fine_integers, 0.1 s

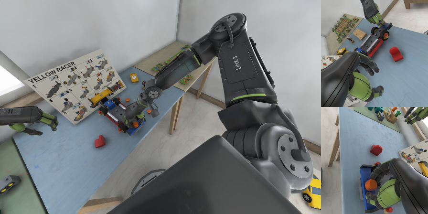R 397 -82 87, -1 1 -100, 27 96 1, 31, tips 15 24 124, 24 71 125, 6 70 125, -10 41 62, -22 40 56. L 504 252 179, 0 1 -100, -2 100 1, 33, tips 16 -23 124, 24 -70 126, 6 -71 125, -10 -41 66, -21 -39 59. Base. Camera 87 -39 583, 53 -33 -78, -53 -85 0
39712,-8190,8676,-4193,-31051,-140,3090,1528,2433,12356,2368,7064,12524,649,6982,12485,-1003,4109,6172,-2157,3953,5596,50434,25157,17865,-326,31403,109,3264,1554,-2289,12440,2399,-7034,12560,592,-7073,12550,-977,-4062,6578,-2144,-3934,5943,0,0,0

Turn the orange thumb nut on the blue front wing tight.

39681,-8209,8687,-2920,-31175,-139,3045,1512,2468,12358,2334,7023,12507,583,6977,12460,-1011,4105,6177,-2080,3963,5588,50434,25169,17871,-325,31405,108,3244,1556,-2308,12443,2397,-7037,12558,590,-7076,12546,-979,-4061,6581,-2080,-3942,5882,4,-6,-2
